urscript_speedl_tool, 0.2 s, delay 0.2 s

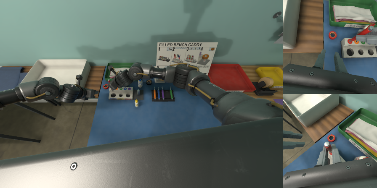R -214 589 436, -61 71 35, 50 0 86, 13. L -317 597 374, 13 82 56, 98 -1 -22, 28. Camera 703, 0 86 51, 100 0 0

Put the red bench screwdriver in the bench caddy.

speedl(in_tool([-0.019, 0.002, 0.021, 0.00, 0.00, 0.00]), a=5) # right
rq_move(255) # right
speedl(in_tool([0.000, 0.000, 0.000, 0.00, 0.00, 0.00]), a=5) # left
rq_move(191) # left
